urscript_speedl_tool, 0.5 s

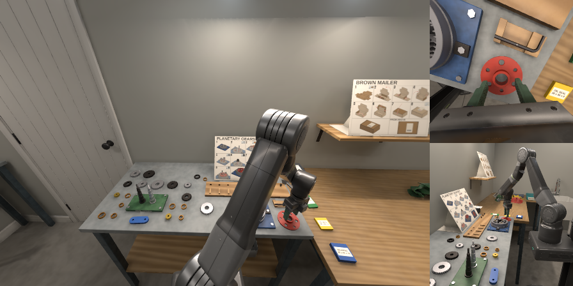R 374 655 448, 0 100 0, 92 0 40, 56. Base. Camera 1552, 0 48 87, 100 0 0

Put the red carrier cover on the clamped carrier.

speedl(in_tool([0.001, 0.000, 0.044, 0.00, 0.00, 0.00]), a=5)
rq_move(126)
set_base([0.000, 0.000, 0.000])
